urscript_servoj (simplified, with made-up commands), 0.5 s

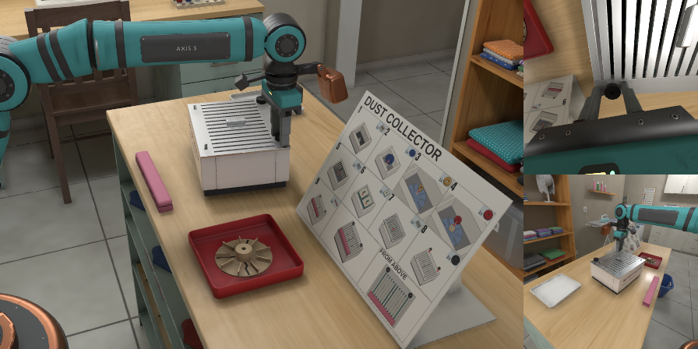R joints 34 20 71 0 88 -11, 720 -445 133, 1 0 -100, 40 92 0, 36. Camera -143 -1241 775, 60 59 -54, 70 -71 1
servoj([0.5947, 0.3413, 1.2469, 0.0029, 1.5440, -0.1877])
rq_move(171)

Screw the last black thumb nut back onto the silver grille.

servoj([0.5926, 0.3440, 1.2456, 0.0008, 1.5461, -0.5716])
